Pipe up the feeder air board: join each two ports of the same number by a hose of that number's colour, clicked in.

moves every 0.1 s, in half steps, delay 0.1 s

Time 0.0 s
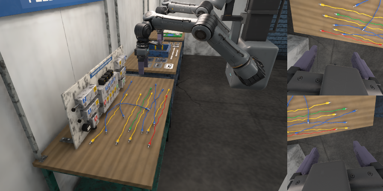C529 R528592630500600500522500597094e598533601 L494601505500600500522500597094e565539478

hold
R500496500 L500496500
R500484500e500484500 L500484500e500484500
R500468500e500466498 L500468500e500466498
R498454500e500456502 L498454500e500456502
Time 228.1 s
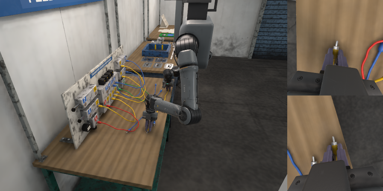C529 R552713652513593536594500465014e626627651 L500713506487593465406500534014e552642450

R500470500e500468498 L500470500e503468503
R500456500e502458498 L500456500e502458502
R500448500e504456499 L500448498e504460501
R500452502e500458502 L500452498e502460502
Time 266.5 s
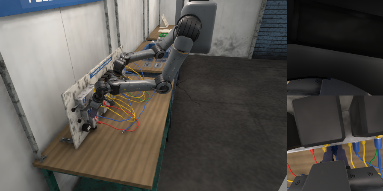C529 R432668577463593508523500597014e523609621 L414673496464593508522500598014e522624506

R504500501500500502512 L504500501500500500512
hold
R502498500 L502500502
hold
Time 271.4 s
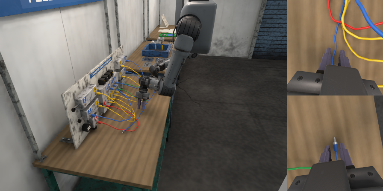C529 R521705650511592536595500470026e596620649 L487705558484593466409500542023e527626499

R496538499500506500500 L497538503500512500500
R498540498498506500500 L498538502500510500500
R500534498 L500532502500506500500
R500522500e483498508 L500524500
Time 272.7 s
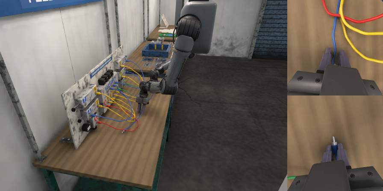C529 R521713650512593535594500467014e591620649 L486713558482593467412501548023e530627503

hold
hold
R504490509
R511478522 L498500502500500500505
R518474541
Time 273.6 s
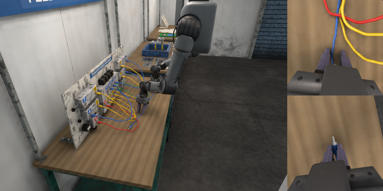C529 R527706666512593536595501468014e601617651 L486713558484593466410500543028e531627505

R527486584e521482520 L503500503500486500500
R529490584502496500500 L502500502500488500500
R527492584502496500500 L500500502500492500500
R528494580502496498500
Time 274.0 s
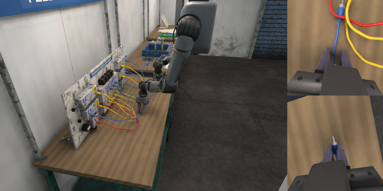C529 R533704685511592537596501471014e605613656 L487713559487593465406500535028e531626507

R528494578
R524496568
R521496557e505484521
R515498540
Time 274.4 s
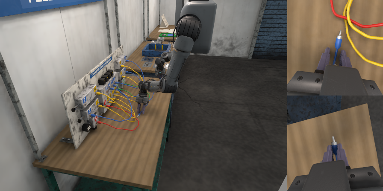C529 R539703701511592538596500472014e607610659 L487713559487593465406500535028e531626507

R511498528
R505500513
hold
hold
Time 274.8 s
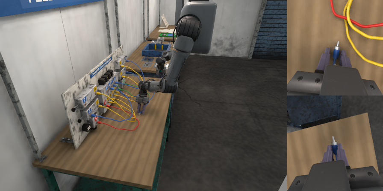C529 R540702704511592538596500472014e607609661 L487713559487593465406500535028e531626507

hold
L496502501
L494502501500500500472
hold
hold
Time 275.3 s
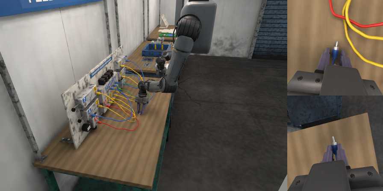C529 R540702704511592538596500472014e607609661 L486713559487593465406500535028e531626508

hold
hold
hold
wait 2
R500486498 L500476500
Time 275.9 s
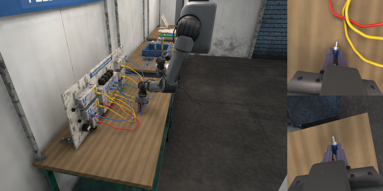C529 R540702704511592538596500472014e607609661 L486713559487593465406500535014e531626508

R497470497500498502500 L500448498
R494456493 L499424496500500502500
R492446492502498502500 L501410494
R484438485504490501500 L500402490500498502500
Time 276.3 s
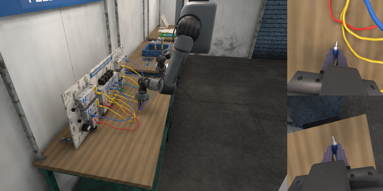C529 R539693702509592539596502473014e610610658 L486698558486593466406499535014e524626499

R481434478505482503500e518496490 L498400484501498504500
R477438470505474503500e521486503 L499408480501500504500
R472444465505468505500 L499420478501500504500
R469450464505466505500 L496432474501500506500
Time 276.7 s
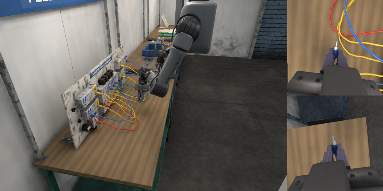C529 R534681697501590543599504488014e615607658 L486680555483593467406496535014e512621488

R468456458505464505500 L494442473501500506500e484488456
R464460451503464505500 L493452471501500504500e515502456
R461462445503464505500 L494458466501502504500e531508454
R457464436502464508500 L489460461501506506500e521498450
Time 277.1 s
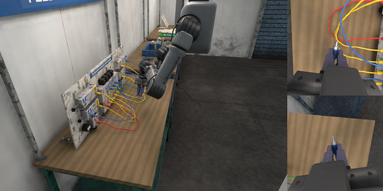C529 R527671687485589544598508516014e618599665 L485668549480593468407492535014e513620478

R453466427502464508500 L484464458502508508500e505488448
R449470419502464508500 L482468455502512508500
R446472414502466508500 L481474451501514506500
R447476410501468506500e458494530 L480476449503516503500
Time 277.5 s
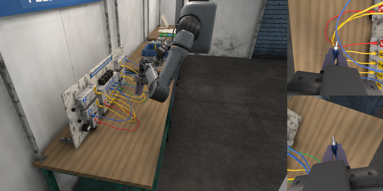C529 R515663668467586539589513545014e613593673 L481659538472592472411486543014e514616466

R446480408499470506500e450504524 L478480450503516503500
R446482408499470506500e446510514 L476482450501516504500
R446486408499472504500e439520510 L474482450501518504500
R448488407499474504500e435522504 L472484451503518503500
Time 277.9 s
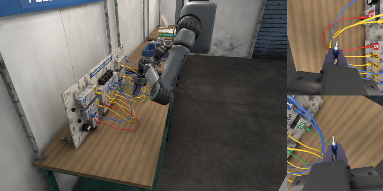C529 R504660650457585532577516561014e601596677 L477656528467591477417483553014e518612453

R448492405499474504500e434526497 L472486449502518502500
R449496403498474502500e430532491 L472486449500518502500
R448494405498474502500e427534484 L471488451501518504500
R450496405498474502500e431536475 L467488454500518502500
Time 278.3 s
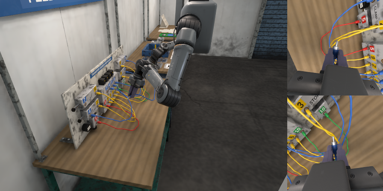C529 R493658630450584522564518575014e585602675 L471652517462591483425481563014e527610445

R452500404498476502500e433540466 L469490454500516502500
R449500403498476502500e435540459 L467490454500516502500
R448500405498474502500e439538450 L465488455500518502500
R448500407498474500500e441536446 L463490453500520502500
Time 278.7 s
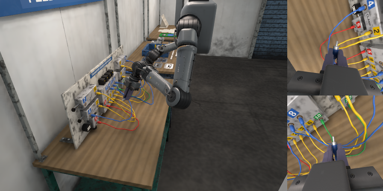C529 R481658609445583512548520585014e571611667 L463650507460591489434480572014e541616447

R448502407500474500500e442532441 L463492453500520500500
R446504408500474500500e443530437 L459492456498520500500
R446506408498476498500e442526435 L455492457498522500500
R443504410500480498500e439520430 L451492458498526500500
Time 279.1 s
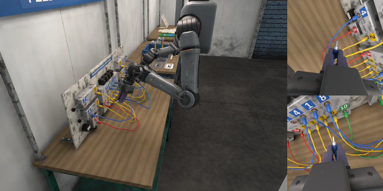C529 R470658588444583501530520593014e557617653 L455648496458591495446479582014e553626469

R442506415502484498500 L448492462498530498500
R443510421502490498500 L445494467496534499500
R446510432503494495500 L444494472496536499500
R454512449505498493500 L449496481494536499500
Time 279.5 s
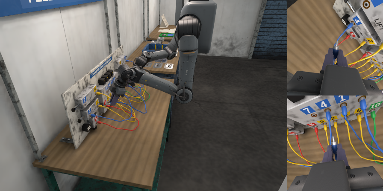C529 R457660570446584496521518596014e544619637 L444647488459591503466481592014e546629493

R460512460505500493500 L452496486492536500500
R465512473506500492500 L457498493491536498500
R469512482506500492500 L461500499491536498500
R473514488506500490500 L463502498492536500500
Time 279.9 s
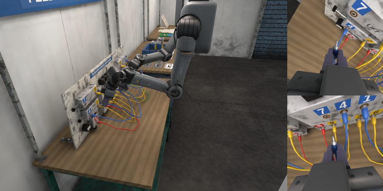C529 R447663562452588500522512597014e536617626 L433646485462592510496488599014e534628499

R473514492508500490500 L466502502490534502500
R471512498509500488500 L462502504488530503500
R468512503509500488500 L458502503488526501500
R466512506508500490500 L456504506490516502500
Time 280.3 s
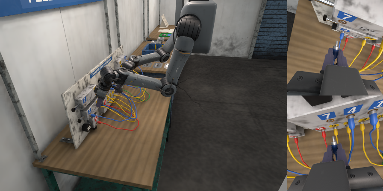C529 R442666561459591505522505597014e529614616 L425647486464593511517495598014e526626501

R469508507506500492500 L461504507492506502500
R483504506503500495500 L480504504
hold
hold
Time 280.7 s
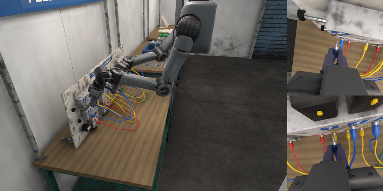C529 R437668562463593508522500598014e525611613 L419648487464593509522500597014e522625499

R500500500 L500500500
hold
hold
hold
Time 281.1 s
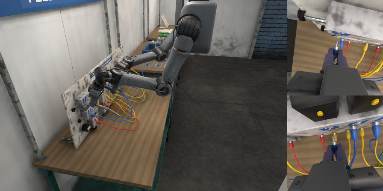C529 R436668562463593508522500597014e525611613 L419648487464593509522500597014e522625500

hold
R498500500 L498500502
R492500502 L493500504
R484498504 L485500505
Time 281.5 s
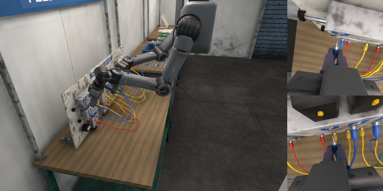C529 R436668562463593508522500598014e525611613 L418648487464593509522500597014e522624500

R482498504 L485500505
R484500504 L486500503
R486500503 L488500503
R484498504 L484498504
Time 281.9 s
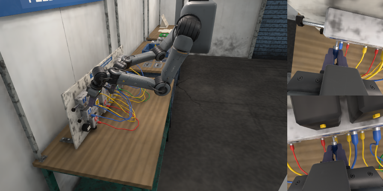C529 R432668563463593508522500597014e523609612 L415648488464593509522500597014e519623500

R481496506500500502500 L480496504498500502500
R475494508501502504500 L476496510499502504500
R468490511 L470492511501502506500
R464488514499502504500 L468490513
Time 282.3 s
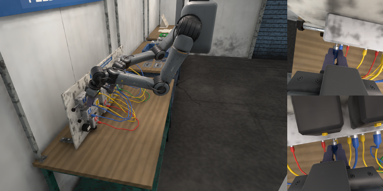C529 R431668563464593509523500597014e520607611 L413648488463593508522500598014e517622499

R457486518500502508500 L462488515502502508500
R451484519 L457486518
R451484519 L459486517
R457484518502504510500
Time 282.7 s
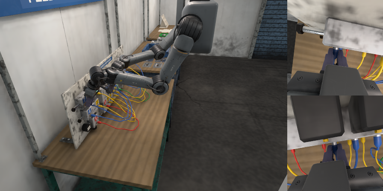C529 R429668564464593508522500597014e519606610 L412648488464593508522500598014e515621499

hold
hold
R468488513502502508500 L472488512502502508500
R479492509501502506500e496498509 L481492508501502506500
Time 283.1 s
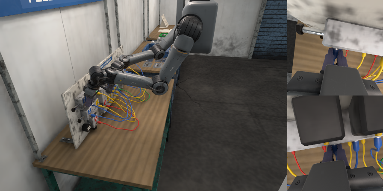C529 R429668564464593508523500597014e519606610 L412648488464593508522500597014e515622499

R489496505501500504500 L491496506501502504500
R498498502500500502500 L501500504500500502500
R502500502 L503500503
R504500501502500502512 L505500503502502500512
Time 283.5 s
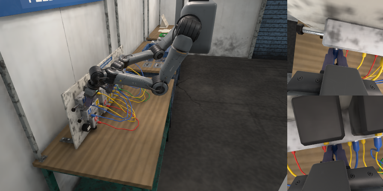C529 R429668564464593508523500597014e520607611 L412648488463593508522501598014e517623499

L503500503502502500500
R502500502500500500500
L503500503
hold
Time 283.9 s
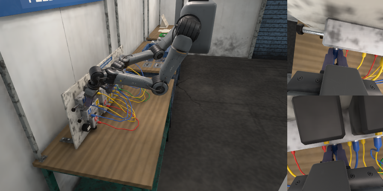C529 R429668564463593508522500597026e520607611 L412648488463593508522500597017e517623500

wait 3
R500500500
hold
hold
R516484496 L514484497
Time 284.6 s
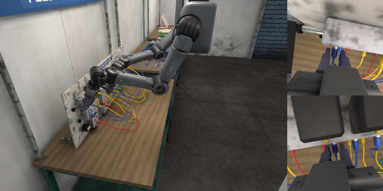C529 R430668564463593509522500597026e520607611 L412648489464593509523500597026e517623500

R533468492 L533468492500498502500
R559464487 L558464485499488506500
R578466482 L576466481500480510500
R594474479 L589472476501476512500
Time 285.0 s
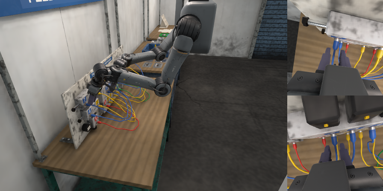C529 R439661561463593508522500597026e529614612 L421641486460591506517501599026e527627496

R598482478502500500534 L593480475501472512534
R590488480 L587486476501472512500
R578492482 L573490479501474512500e591504457
R557496487 L554492486500480510500e571498461
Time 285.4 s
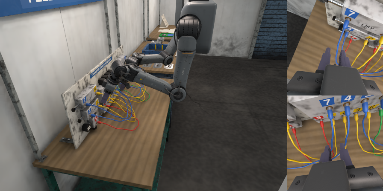C529 R461657557463592509522499597027e542622613 L443637480450586496494501600039e549629487

R539498489 L537496490501488506500e547496473
R520498496 L517498494501494504500e524496488
Le507498496
L500500500
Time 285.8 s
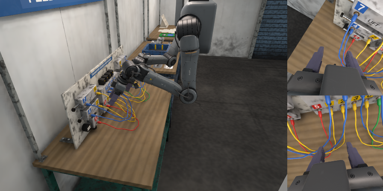C529 R466656555463593509522499597060e545623613 L448636479447585494488500599060e556629484

hold
hold
hold
hold
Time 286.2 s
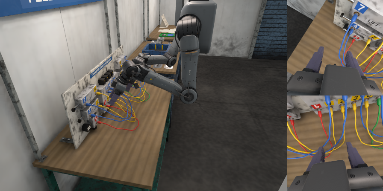C529 R466657555463593509522499597060e545623613 L448636479447585494488500599060e556629484

hold
hold
hold
hold
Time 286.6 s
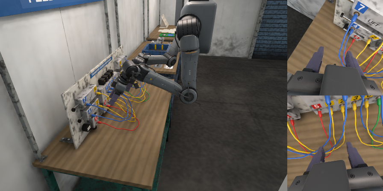C529 R466657555463593509522499597060e545623613 L448636479447585494488500599060e556629484

hold
hold
hold
hold
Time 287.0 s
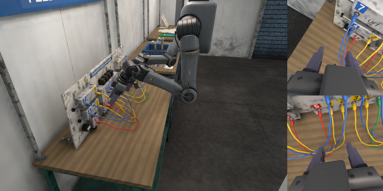C529 R466657555463593509522499597060e545623613 L448636479447585494488500599060e556629484

done
